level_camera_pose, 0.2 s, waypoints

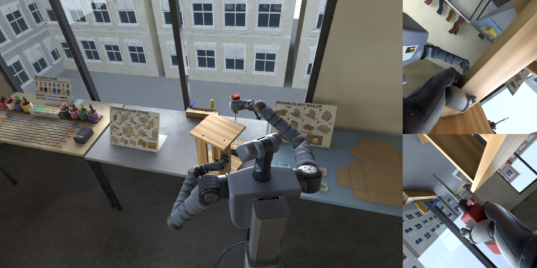R 126 1025 1427, -26 8 96, -92 28 -27, 0, tips 24 33 125, 21 47 113, 5 33 94, -8 32 94, -26 43 104. L 51 1224 1126, 55 -25 80, -82 -1 57, 11, tips 15 -33 124, 21 -59 125, 3 -59 125, -13 -59 121, -27 -58 108. Base. Camera 2225, -5 67 74, 100 8 0
R532756607474508596408528473000t500500500i500500500m500500500r500500500l500500500 L513806532555475580418499557011t500500500i500500500m500500500r500500500l500500500 B500500500

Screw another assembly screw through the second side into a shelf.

R537768608474509596408528472000t497520495i499486492m501493483r502493490l510492494 L513806531555475580418500557000t506450468i498529486m501513494r501508496l501503499
